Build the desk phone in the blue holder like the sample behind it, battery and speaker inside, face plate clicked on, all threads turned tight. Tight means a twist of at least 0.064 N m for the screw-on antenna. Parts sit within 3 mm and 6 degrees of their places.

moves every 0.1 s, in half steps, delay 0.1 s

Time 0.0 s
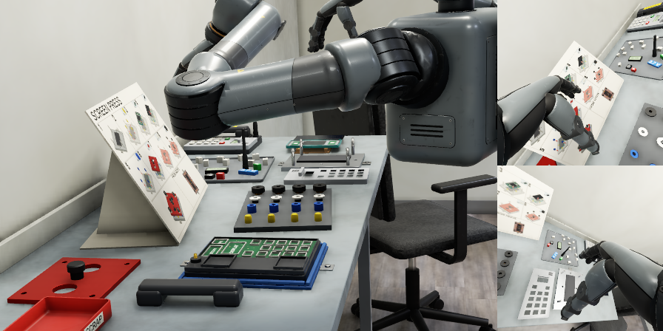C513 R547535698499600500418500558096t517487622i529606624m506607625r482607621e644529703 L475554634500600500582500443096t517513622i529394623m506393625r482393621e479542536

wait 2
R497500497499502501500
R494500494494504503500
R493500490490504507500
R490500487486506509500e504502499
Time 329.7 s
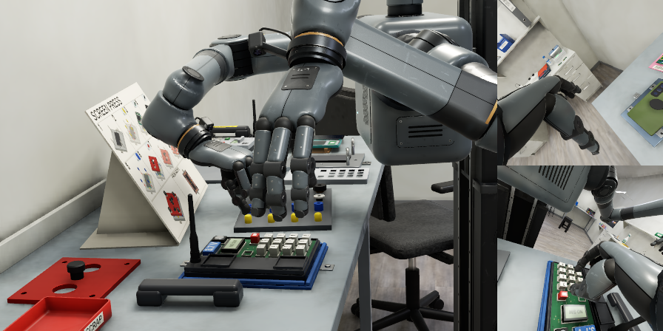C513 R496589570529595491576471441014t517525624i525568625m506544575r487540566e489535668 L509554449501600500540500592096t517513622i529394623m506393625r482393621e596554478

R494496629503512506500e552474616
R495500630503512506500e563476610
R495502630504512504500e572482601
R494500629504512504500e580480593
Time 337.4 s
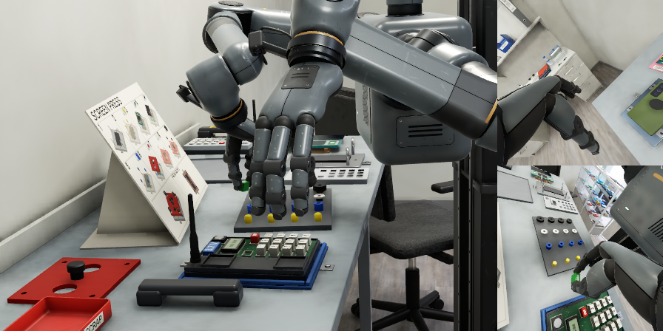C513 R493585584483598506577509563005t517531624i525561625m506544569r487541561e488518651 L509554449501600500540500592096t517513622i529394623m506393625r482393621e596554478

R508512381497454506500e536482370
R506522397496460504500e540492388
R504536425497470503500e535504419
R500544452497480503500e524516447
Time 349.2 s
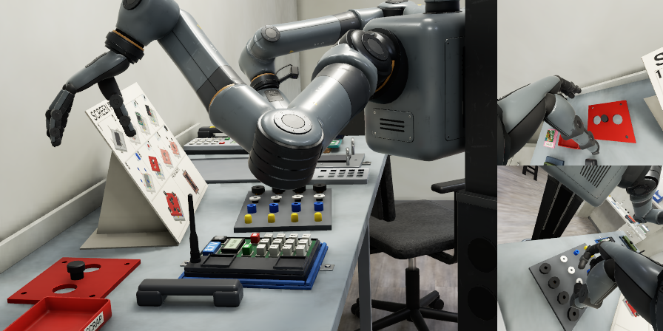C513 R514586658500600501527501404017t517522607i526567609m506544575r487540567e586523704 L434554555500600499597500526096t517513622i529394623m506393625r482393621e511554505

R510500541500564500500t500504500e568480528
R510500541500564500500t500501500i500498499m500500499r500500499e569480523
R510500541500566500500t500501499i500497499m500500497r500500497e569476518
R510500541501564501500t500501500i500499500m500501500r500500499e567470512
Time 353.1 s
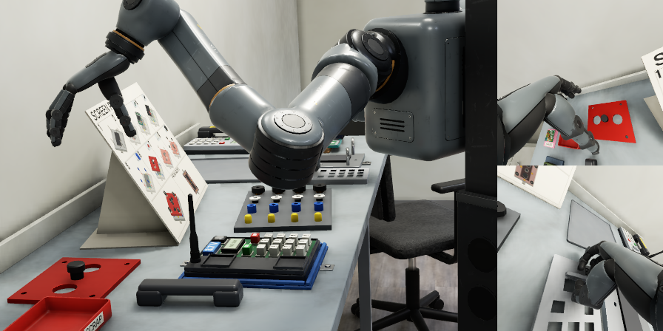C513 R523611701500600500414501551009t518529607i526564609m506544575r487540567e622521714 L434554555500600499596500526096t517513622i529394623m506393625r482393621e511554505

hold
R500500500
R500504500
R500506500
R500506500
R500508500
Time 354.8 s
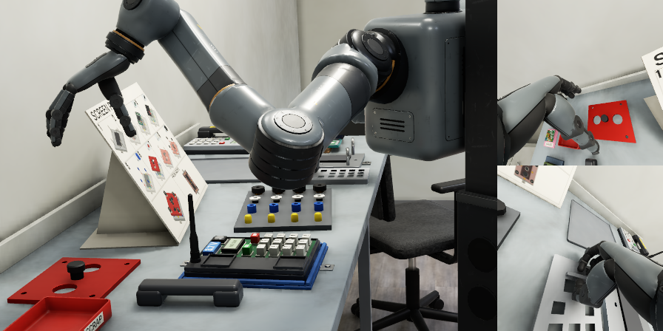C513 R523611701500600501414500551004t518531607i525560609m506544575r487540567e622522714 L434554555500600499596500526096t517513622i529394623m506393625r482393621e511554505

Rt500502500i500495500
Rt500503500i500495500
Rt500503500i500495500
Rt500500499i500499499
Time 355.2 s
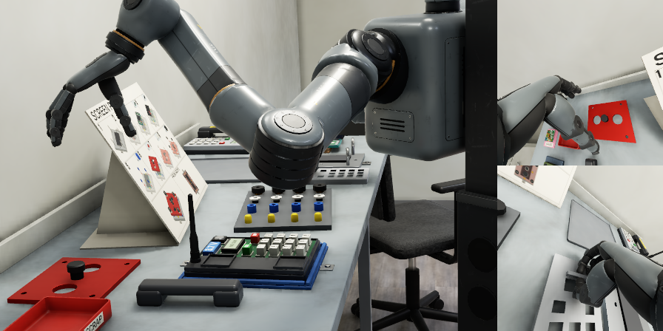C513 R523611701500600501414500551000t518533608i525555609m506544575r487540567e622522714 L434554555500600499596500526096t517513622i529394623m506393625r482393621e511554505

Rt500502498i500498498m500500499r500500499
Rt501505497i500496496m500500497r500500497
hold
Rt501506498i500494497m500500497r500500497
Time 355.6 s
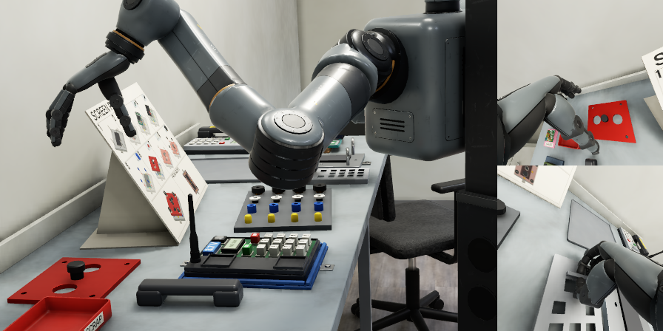C513 R523611702500600501414500551000t517534607i525554608m506544573r487540565e622522714 L434554555500600499596500526096t517513622i529394623m506393625r482393621e511554505

Rm500500497r500500497
Rm500500497r500500497
Rm500500497r500500497
R500492500
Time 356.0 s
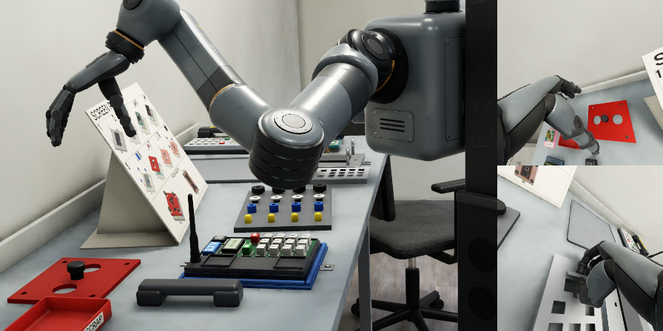C513 R523611701500600501414500551000t517534607i525554609m506544569r487540561e622522714 L434554555500600499596500526096t517513622i529394623m506393625r482393621e511554505

R500480500m500500497r500501497
R500464500
R500452500
R500432500m500500497r500501498
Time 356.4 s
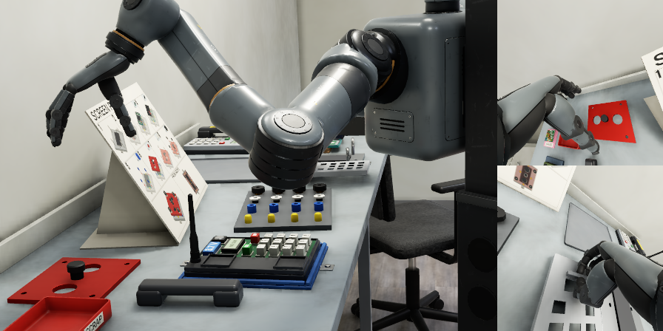C513 R523606702500600501414500551000t517534607i525554609m506544566r487541558e623520714 L434554555500600499596500526096t517513622i529394623m506393625r482393621e511554505

R501418499e518444487
R510418493e524444484
R520428489e530456484
R527454484
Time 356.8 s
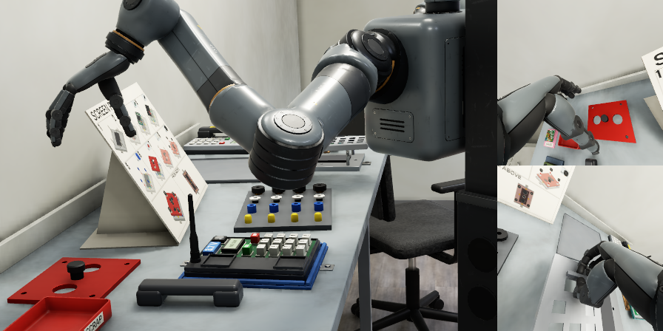C513 R524590700500600501414499551000t517534607i525554609m506544564r487542556e627510712 L434554555500600499596500526096t517513622i529394623m506393625r482393621e511554505

R528480483
R518494490
R506498497
hold
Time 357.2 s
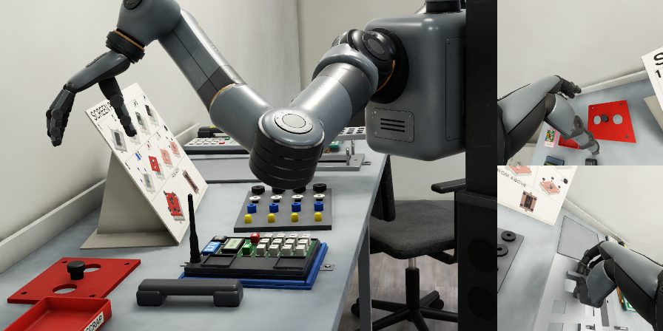C513 R529585698500600501414499551000t517534607i525554609m506544564r487542556e633507710 L434553555500600499597500526096t517513622i529394623m506393625r482393621e511554505

hold
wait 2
B500500502
B500500510
B500500521
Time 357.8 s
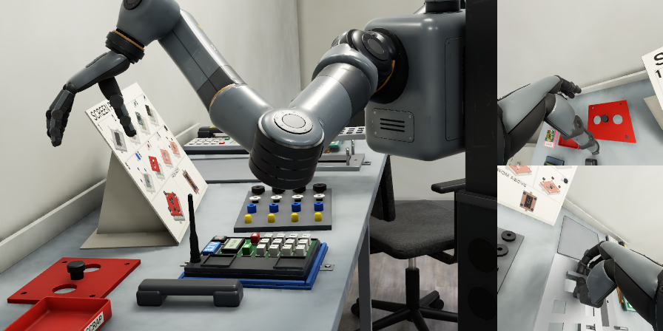C513 R529586698500600501414500551000t517534607i525554609m506544564r487542556e633507710 L434554555500600499596500526096t517513622i529394623m506393625r482393621e511554505

R499500499 L500500497 B500500533
B500500543
B500500552
R499498499 L500500497 B500500559
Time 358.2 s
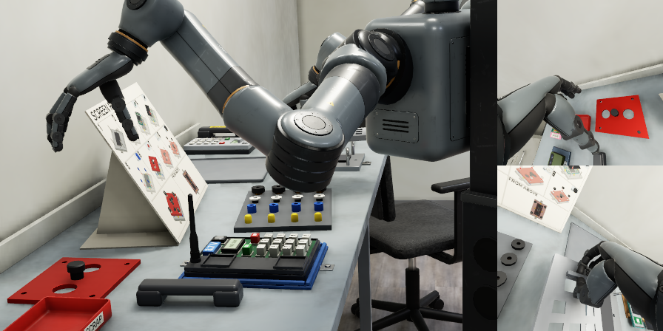C513 R520586692500600501410500543000t517534607i525554609m506544564r487542556e622507713 L437553541500600499594500534096t517513622i529394623m506393625r482393621e518554499

B500500565
L501500499 B500500572
B500500577
R500500497 L501500499 B500500581
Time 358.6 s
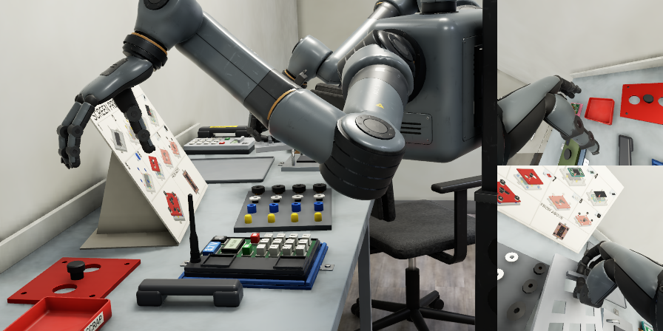C513 R502586676500600501403500525000t517534607i525554609m506544564r487542556e599507716 L450554512500600499586500551096t517513622i529394623m506393625r482393621e537554486

B500500582
B500500582
B500500580
B500500578
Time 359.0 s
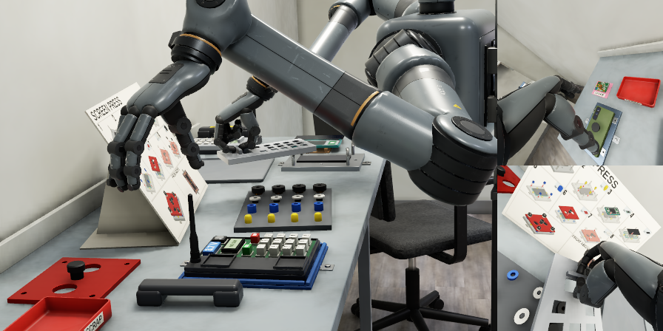C513 R484586651500600501400500502000t517534607i525554609m506544564r487542556e569507713 L473554480501600499571500570096t517513622i529394623m506393625r482393621e564555475

B500500573
B500500567
B500500560
R500500503 B500500552
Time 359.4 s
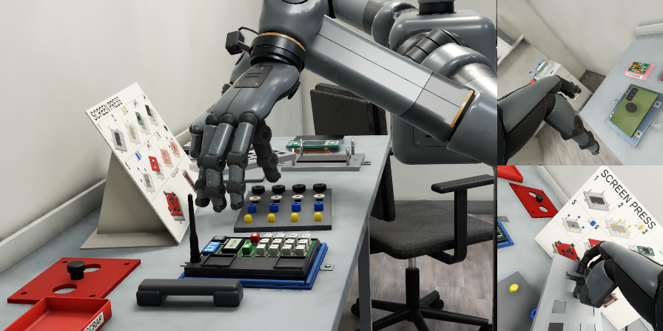C513 R474586625500600501402500480000t517534607i525554609m506544564r487542556e543507704 L500554456501600500554500584096t517513622i529394623m506393625r482393621e590555471

B500500542
B500500532
R500498503 L497498503 B500500521
B500500511
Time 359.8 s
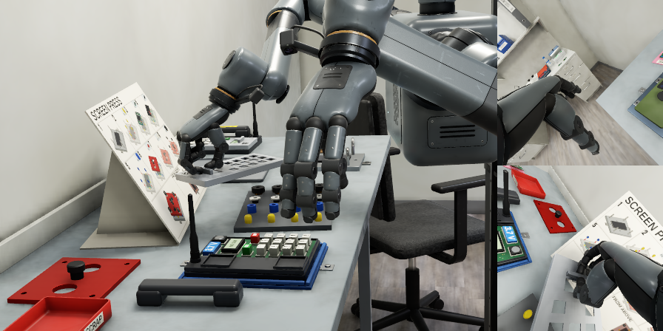C513 R470586609499600501406500467000t517534607i525554609m506544564r487542556e528507697 L519554444501600500542500591096t517513622i529394623m506393625r482393621e606555472

R500500503 L497500503
hold
R501500501
hold
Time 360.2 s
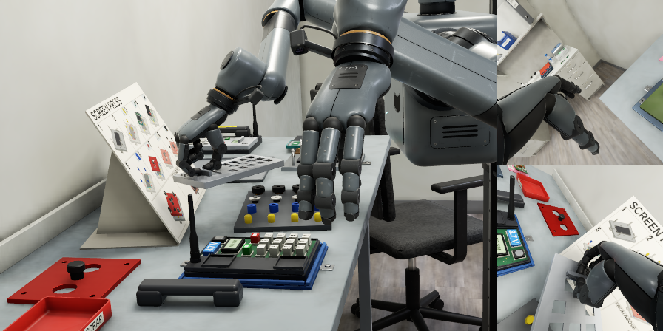C513 R470586607499600501406500465000t517534607i525554609m506544564r487542556e526507695 L521554443501600500540500591096t517513622i529394623m506393625r482393621e608554472

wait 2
R500498500
hold
R500518497
R499538493500504500500
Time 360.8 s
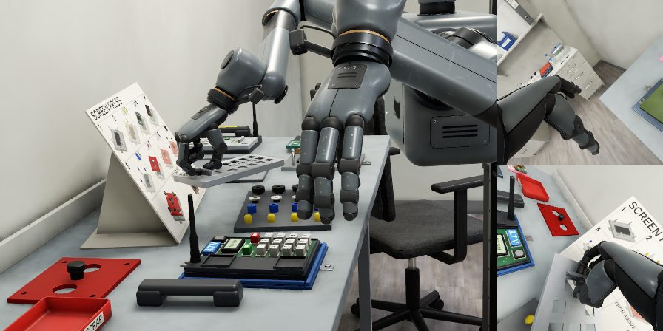C513 R470586607499600501406499465000t517534607i525554609m506544564r487542556e526507696 L521554443501600500541500591096t517513622i529394623m506393625r482393621e608554472

R488536472500516500500
R480518449500526500500
R483506438500532500500e441504423
R491500435501536501500
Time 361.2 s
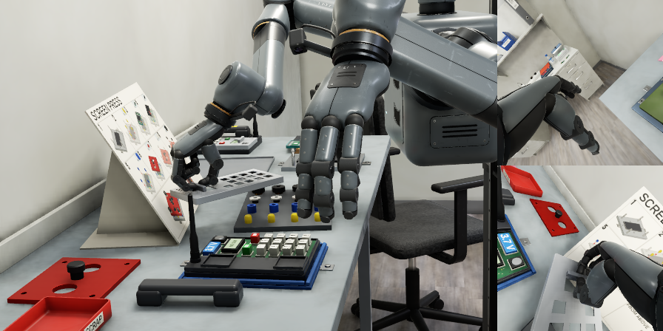C513 R467592600500600500402500478000t517534607i525554609m506544564r487542556e518511689 L521553444501600499541500591096t517513622i529394623m506393625r482393621e608554472

R502498438501538501500
R515498442500538500500
R522498446500536500500
R526498447501536501500e472502420
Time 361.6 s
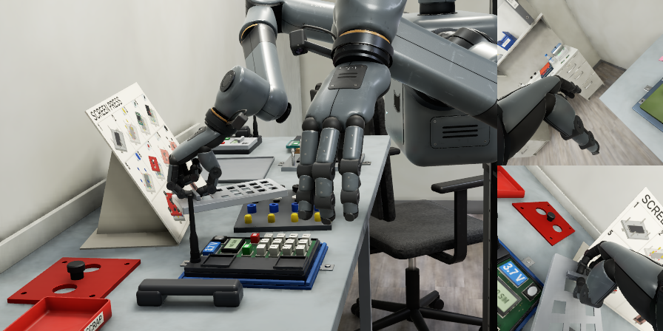C513 R469592587500600500400500506000t517534607i525554609m506544564r487542556e508512672 L521554443501600500540500591096t517513622i529394623m506393625r482393621e608554472

R529500447503536500500e477504418
R535500447501536499500e482506421
R536500449500536500500e488506424
R532502453500534500500
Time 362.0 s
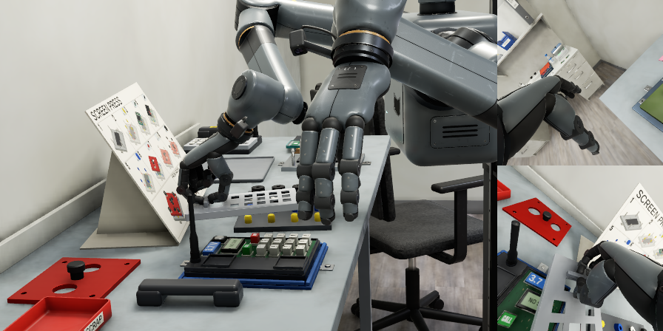C513 R476592575501600501405501533000t517534607i525554609m506544564r487542556e503513655 L521554443501600500540500591096t517513622i529394623m506393625r482393621e608554472

R528510460500528500500
R522520466500522500500
R515530476500516500500
R510536487499510499500
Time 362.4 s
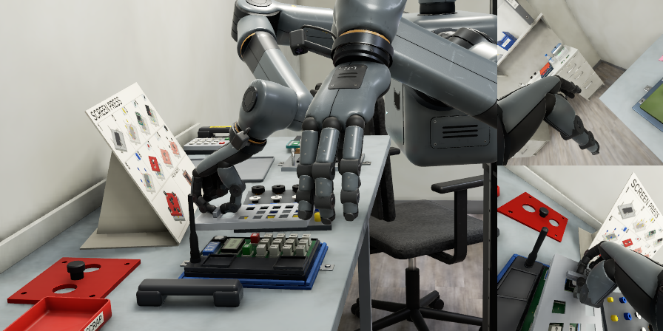C513 R481595567501600501414501551000t517534607i525554609m506544564r487542556e502516641 L521554443501600500540500591096t517513622i529394623m506393625r482393621e608554472

R504536496
R501532499
R500518500500500500500
hold
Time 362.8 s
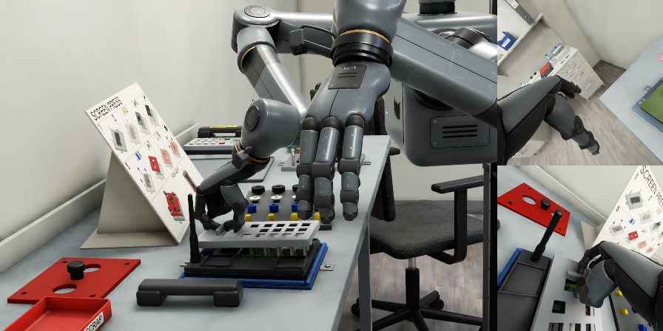C513 R482602566502600500416501553000t517534607i525554609m506544564r487542556e501521637 L521554443501600500541500591096t517513622i529394623m506393625r482393621e608554472

hold
hold
hold
R500506503503498503500
R500510506506496506500
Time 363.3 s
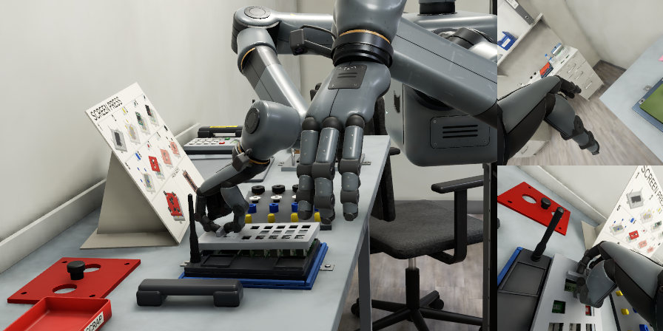C513 R482602566502600500416501554000t517534607i525554609m506544564r487542556e501522637 L521554443501600500540500591096t517513622i529394623m506393625r482393621e608554472

R500508506
R500502503
hold
hold
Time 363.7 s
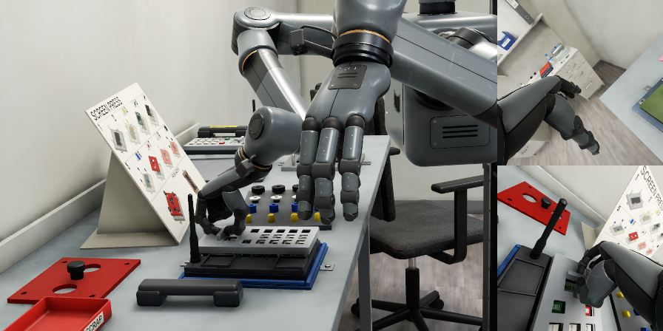C513 R482604567499600503415498552000t517534607i525554609m506544564r487542556e501522636 L521554443501600500540500591096t517513622i529394623m506393625r482393621e608554472

hold
R500500500
R500502500
R500504500
R501504499
R501504499
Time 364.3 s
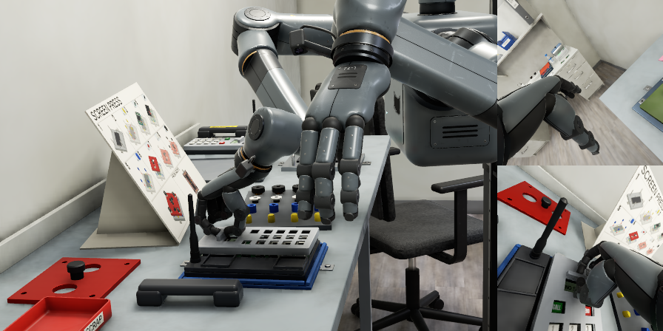C513 R482604567499600503415498552000t517534607i525554609m506544564r487542556e501522636 L521554443501600500540500591096t517513622i529394623m506393625r482393621e608554472

hold
R500502500499498501500
R500504500
R500504500500500500500
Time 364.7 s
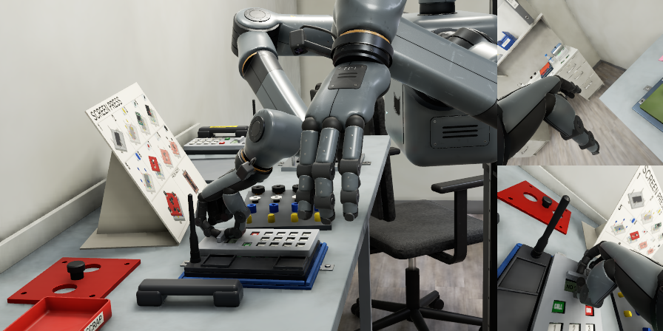C513 R482605566499600503414497552000t517534607i525554609m506544564r487542556e501523636 L521554443501600500540500591096t517513622i529394623m506393625r482393621e608554472

R500504500
hold
R500502500
hold
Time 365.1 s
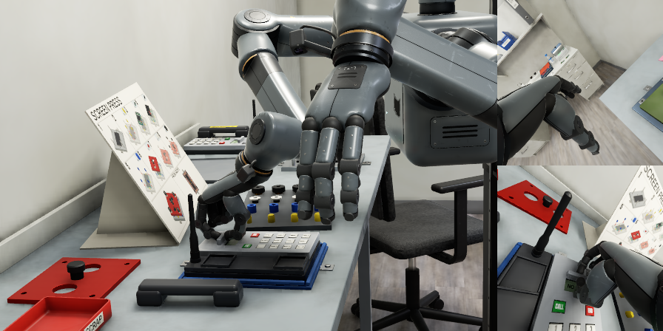C513 R482606566499600503414497552000t517534607i525554609m506544564r487542556e501523636 L521554443501600500540500591096t517513622i529394623m506393625r482393621e608554472

hold
hold
Rt501503499i500497498
Rt500501500i500499500
Rt500499500i500501500
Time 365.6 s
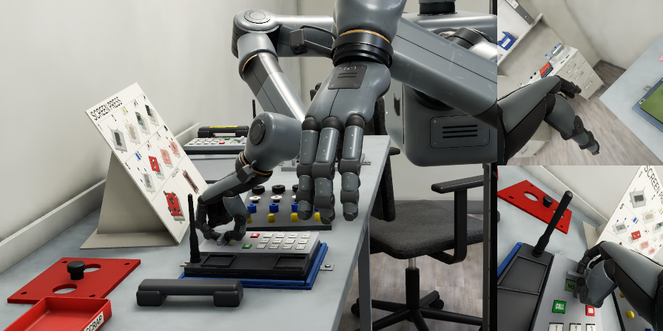C513 R482606566499600503414497552000t517534607i525554609m506544564r487542556e501523636 L521554443501600500540500591096t517513622i529394623m506393625r482393621e608554472

Rt500498500i500502500
Rt500497500i500503500
Rt500497500i500503500
Rt500494500i501508500m500500504r500499504
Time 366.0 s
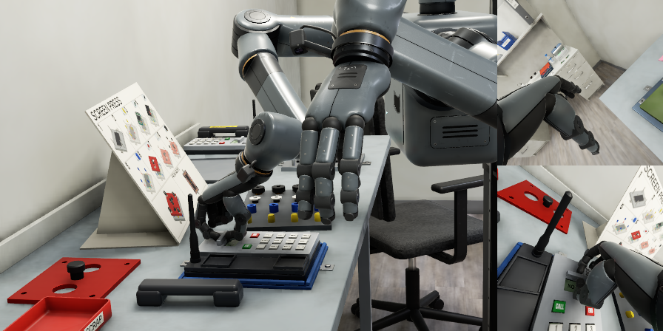C513 R482606566499600503414497552002t517532607i525556609m506544564r487542556e501523636 L521554443501600500540500591096t517513622i529394623m506393625r482393621e608554472

Rt500496500m500500506r500498506
Rm500501507r500498506
Rt500501500m500500506r500499506
Ri500501500m500500505
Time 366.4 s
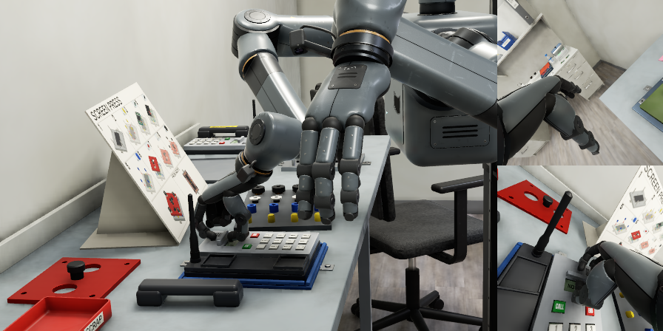C513 R482606566499600503414497552010t517528607i525563609m506544570r487540562e501523636 L521554443501600500540500591096t517513622i529394623m506393625r482393621e608554472

Rr500501503
Rm500500502
hold
Rr500500501
R500492500
R500476500e501480504
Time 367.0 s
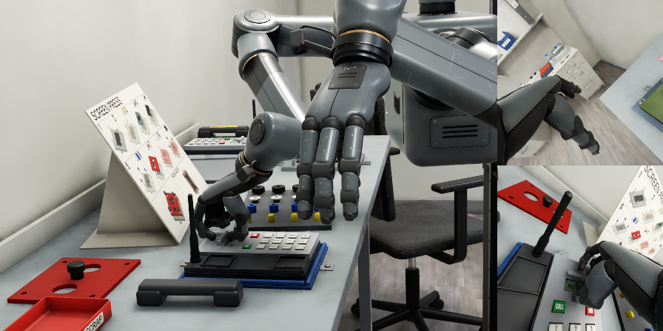C513 R482606566499600503414497552009t517529607i526564609m506544574r487541566e501523636 L521554443501600500540500591096t517513622i529394623m506393625r482393621e608554472

R501460501e503472506
R503448500
R521454496
R547472490499500499500
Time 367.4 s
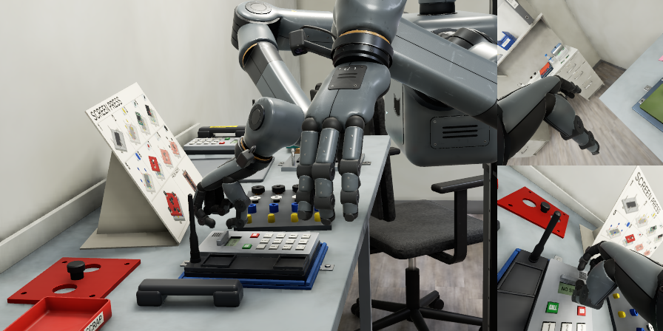C513 R482599566499600502414498552009t517529607i526564609m506544575r487540567e502519637 L521554443501600500540500591096t517513622i529394623m506393625r482393621e608555472

R561488487496500499500
R558496487496500499500
R540500491
R518502496
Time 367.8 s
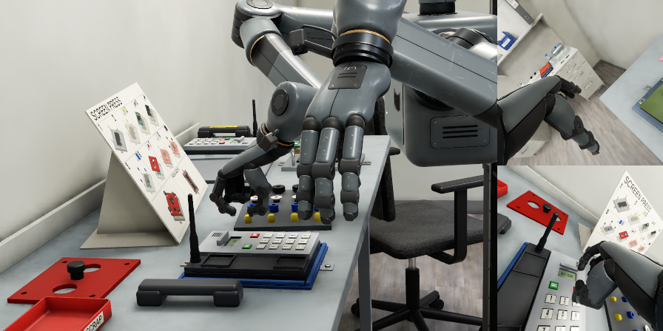C513 R493595564499600500414499552009t517529607i526564609m506544575r487540567e502518636 L521554443501600500540500591096t517513622i529394623m506393625r482393621e608554472

R504500499
hold
hold
Rt504501502i500503502m500500501
Rt524514503i502519508m500499515r500499506
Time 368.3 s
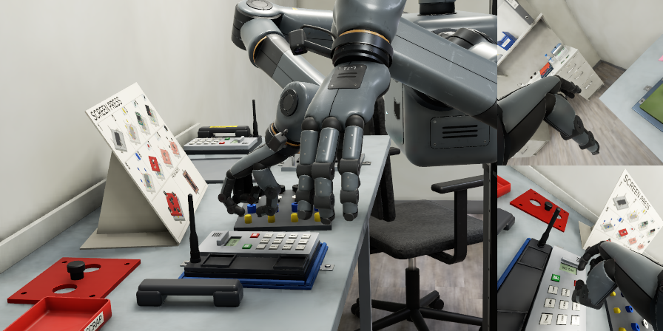C513 R496595563500600500414500552009t517529607i526564609m506544575r487540567e502518635 L521554443501600500541500591096t517513622i529394623m506393625r482393621e608554472

Rt543531496i504546508m500529545r500507531
Rt545548482i506563494m500581543r497547552
Rt524556468i506557480m500601514r492598528
Rt497548469m500578487r492591503
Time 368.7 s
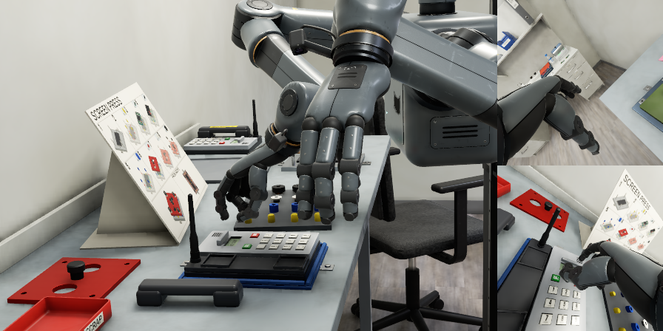C513 R495595563500600500414500552018t560555606i529608618m506570620r487547600e502518635 L521554443501600500540500591096t517513622i529394623m506393625r482393621e608554472

Rt488529481
Rt491510494i500499501m500508494
Rt498493505i497477519m500479512r501494504
Rt494479511i494445529m500434515r504458516
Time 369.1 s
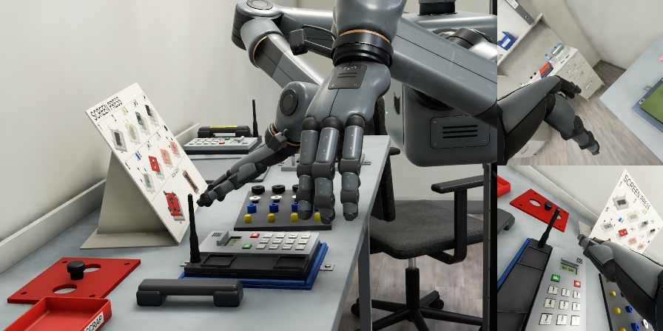C513 R495595563500600500414500552026t560601576i533640599m506647608r479638604e502518635 L521554443501600500540500591096t517513622i529394623m506393625r482393621e608554472

Rt484465511i492422522m500405484r508415498
Rt471457503i493428506m500423456r507415462
Rt472463497i496457497m500462457r504447452
Rt479476494
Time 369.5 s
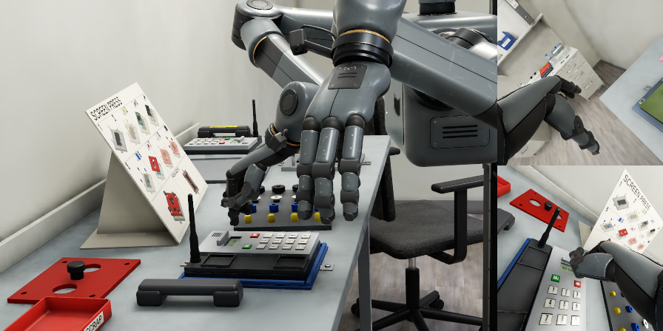C513 R495595563500600500414500552000t545569587i525566628m506552600r486555604e502518635 L521554443501600500540500591096t517513622i529394623m506393625r482393621e608554472

Rt490490495i500497499m500498493
Rt491496494i500504501m500499495r500499494
R500508500t491495496i501509503r500500495e501494496
R500520500t491496494m500500498e500504494
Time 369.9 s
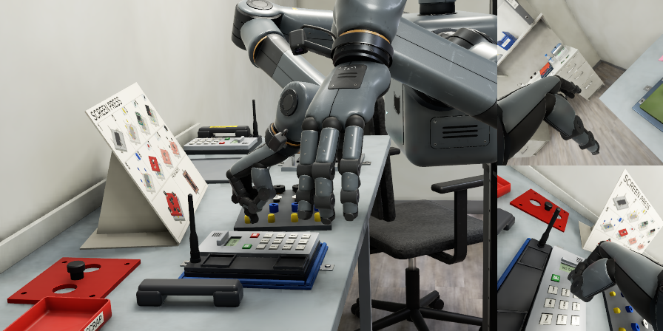C513 R496595563500600500414500552000t535548587i523537620m506544577r487540571e502518635 L521554443501600500540500591096t517513622i529394623m506393625r482393621e608554472

R500530500t492496494i501510504e499514493
R501534501t492495496
R500524500t492495494
R499512501t492494495i501514507
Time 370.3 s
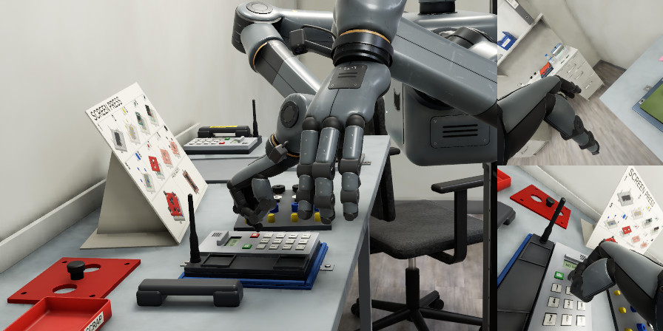C513 R496600563500600500414500552000t535547587i522531615m506544575r487540567e502520633 L521554443501600500540500591096t517513622i529394623m506393625r482393621e608554472

Rt493494494
Rt493494495i501517509
Rt493493494i501516508
R500500500i501517509
R500504500t494493495i501516508
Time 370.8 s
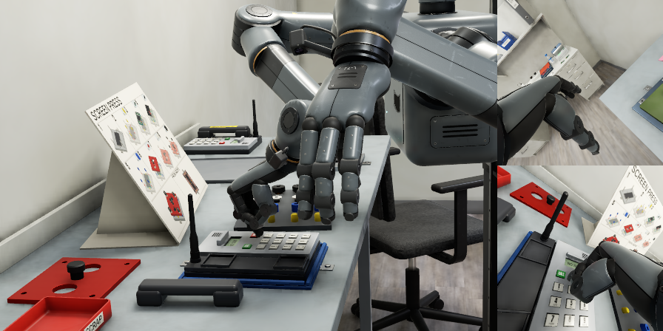C513 R495602563500600500414500552000t535546586i522531615m506544575r487540567e502521633 L521554443501600500540500591096t517513622i529394623m506393625r482393621e608554472

R500508500i501515507
R501508501t498499498i500504502
R501510501t498500498i500504502
R501514501t497501498
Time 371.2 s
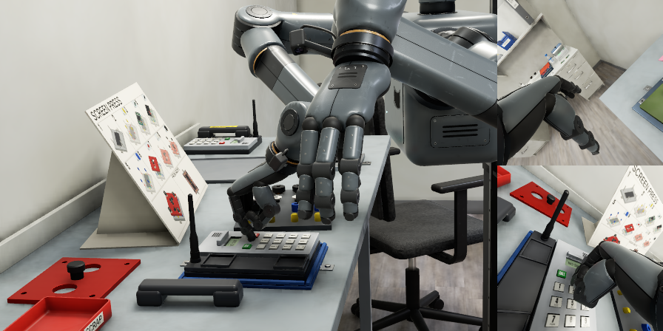C513 R495603563499600500414500552000t529541582i523546622m506544575r487540567e502521633 L521554443501600500540500591096t517513622i529394623m506393625r482393621e608554472

R501516501i500504502
R503520500t498501499i500503502
R503522500t498502499i500502501
R503526500t500501499i500505502
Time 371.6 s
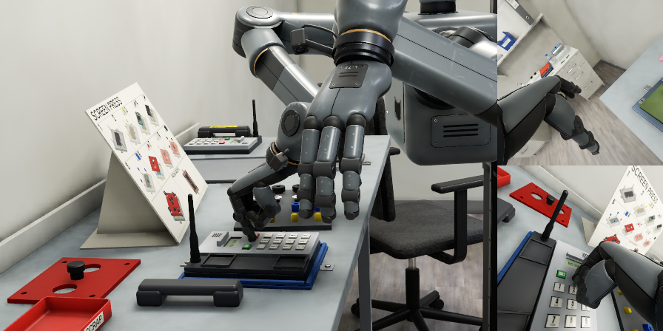C513 R495603563498600499415499552000t526541581i523543622m506544575r487540567e502522633 L521553444501600500541500591096t517513622i529394623m506393625r482393621e608554472

R501528501t500501499
R499502499501500499500
R501502499i501507503
Ri501508503
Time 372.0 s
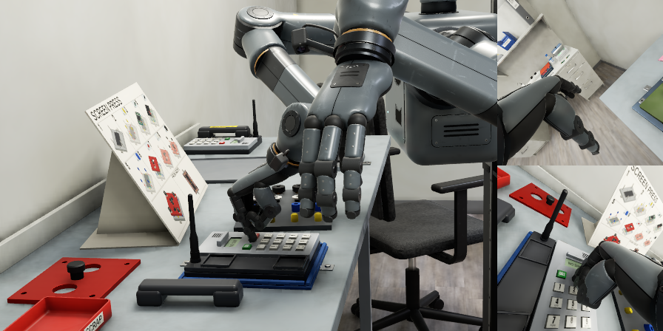C513 R495603563498600499415499552000t525542581i523544623m506544575r487540567e502522633 L521553444501600499541500591096t517513622i529394623m506393625r482393621e608554472

Rt500501498
hold
Rt500502499
R499504501t499501499
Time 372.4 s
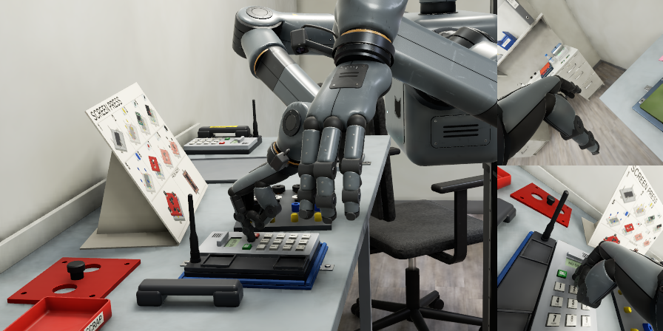C513 R495603563498600499415499552000t525543581i523547624m506544575r487540567e502522633 L521553443501600500540500591096t517513622i529394623m506393625r482393621e608554472

R500498503501500496500
R500492503
R500484500t499501500
R500480500i500497499
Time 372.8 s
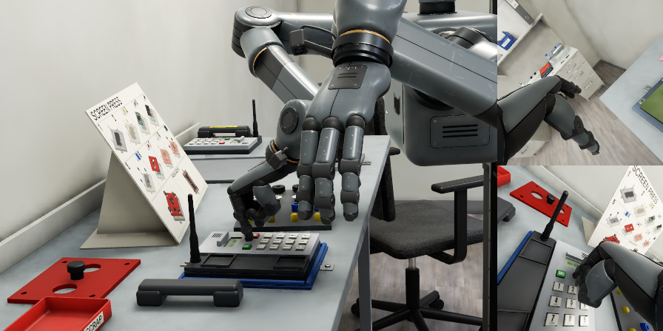C513 R495602563500600500415500552000t524543581i524552625m506544575r487540567e502522633 L521554443501600500540500591096t517513622i529394623m506393625r482393621e608554472

Ri500496499
R500496500i500496499
hold
hold
R500484500
